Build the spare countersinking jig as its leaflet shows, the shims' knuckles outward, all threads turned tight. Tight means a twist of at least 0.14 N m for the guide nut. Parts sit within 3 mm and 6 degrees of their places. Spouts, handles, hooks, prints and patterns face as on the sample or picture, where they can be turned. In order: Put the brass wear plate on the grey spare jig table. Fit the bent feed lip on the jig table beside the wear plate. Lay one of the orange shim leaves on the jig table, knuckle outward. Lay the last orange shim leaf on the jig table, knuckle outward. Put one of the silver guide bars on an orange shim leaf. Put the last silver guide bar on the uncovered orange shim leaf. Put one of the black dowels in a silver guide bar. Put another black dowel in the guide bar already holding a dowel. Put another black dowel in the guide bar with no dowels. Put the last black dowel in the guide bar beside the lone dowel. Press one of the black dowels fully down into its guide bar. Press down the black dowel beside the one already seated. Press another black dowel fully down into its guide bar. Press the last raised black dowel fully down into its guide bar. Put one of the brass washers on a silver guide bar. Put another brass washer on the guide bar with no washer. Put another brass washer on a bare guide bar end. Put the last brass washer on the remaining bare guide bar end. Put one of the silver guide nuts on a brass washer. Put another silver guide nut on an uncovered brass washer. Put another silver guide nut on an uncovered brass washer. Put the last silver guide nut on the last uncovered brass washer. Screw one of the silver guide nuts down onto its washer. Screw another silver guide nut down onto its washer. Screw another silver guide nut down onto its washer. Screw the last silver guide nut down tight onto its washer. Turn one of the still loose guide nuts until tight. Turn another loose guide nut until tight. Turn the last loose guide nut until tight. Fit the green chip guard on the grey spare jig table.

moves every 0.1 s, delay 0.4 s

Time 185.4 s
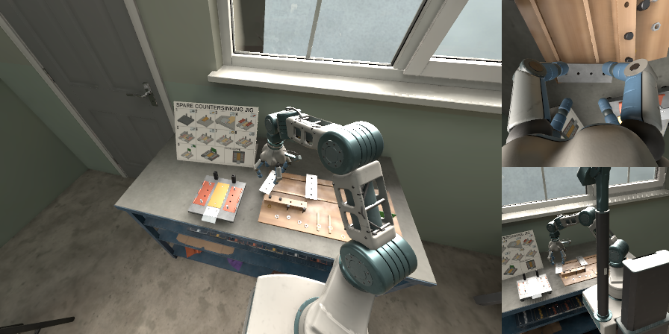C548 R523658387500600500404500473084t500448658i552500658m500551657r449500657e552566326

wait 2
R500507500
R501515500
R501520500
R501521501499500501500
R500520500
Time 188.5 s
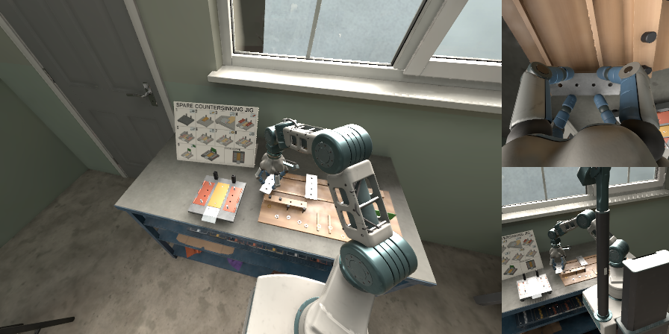C548 R523670387500600499404499473058t500460657i540500658m500537658r462500657e551570329

R480453489500496500500
R474456486500496500500
R468461483500495500500
R464467481500495500500
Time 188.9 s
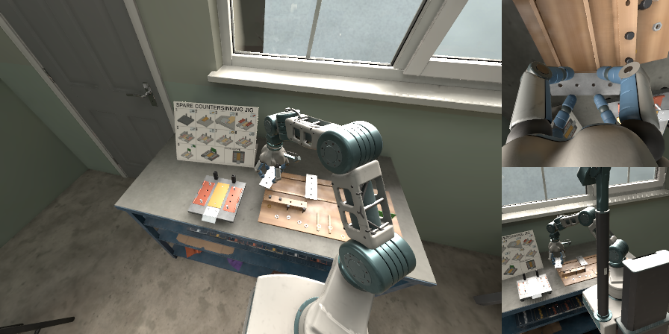C548 R521654385500600499405499470058t500460657i540500658m500537658r462500657e551564324

R460473479500495500500
R458479477500495500500
R456489476500495500500
R456500477500496500500
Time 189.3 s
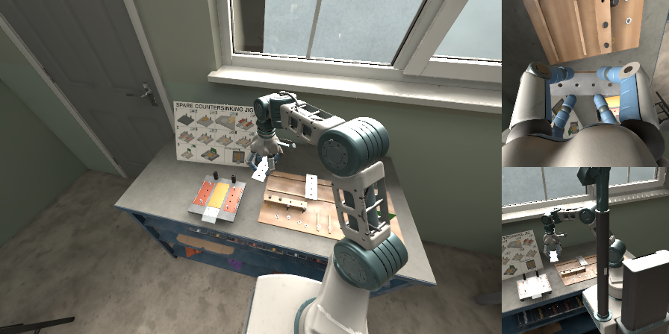C548 R511638380500600500406500465058t500460657i540500658m500537658r462500657e548560320

R462518480500496500500e480508500
R470533484500495500500
R481542489500496500500
R488545493500496501500
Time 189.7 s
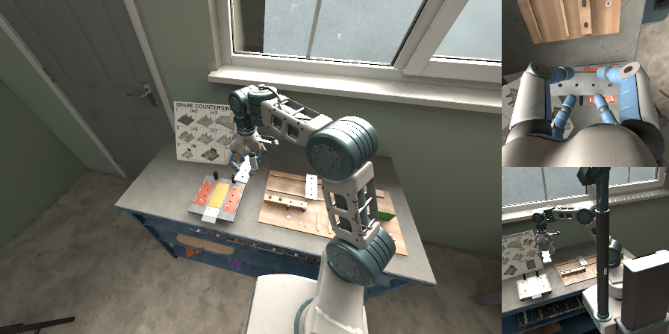C548 R491630370500600500410500457058t500460657i540500658m500537658r462500657e538558316

R494543496500497501500
R499537498500498500500
R500527500500498500500
R501518500
